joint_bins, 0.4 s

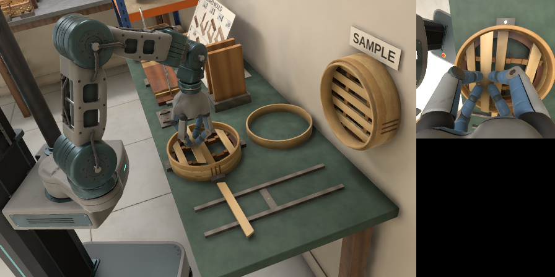R joints 35 -82 13 112 -7 63 73, 389 150 80, -14 -7 -99, 94 -33 -11, 21, tips 0 -21 156, 21 0 156, 0 20 157, -22 0 157. Torso joints 473. Base. Camera 624 -701 720, -17 79 -59, 98 11 -15

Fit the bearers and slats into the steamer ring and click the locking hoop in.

130 124 135 139 131 110 127 10 128 128 128 128 128 128 128 128 128 128 128 128 128 128 128 128
